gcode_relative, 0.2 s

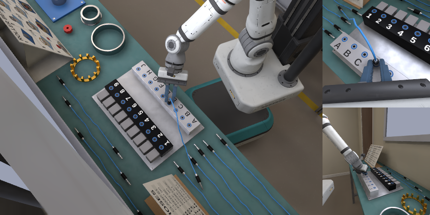R 479 96 70, 33 57 -75, 87 -50 0, 15. Base. Camera 719 547 1195, -16 -35 -92, -93 37 2

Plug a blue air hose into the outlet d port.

G91 G1 X0.0 Y0.0 Z0.0 A0.0 B0.0 C0.0 S24.6
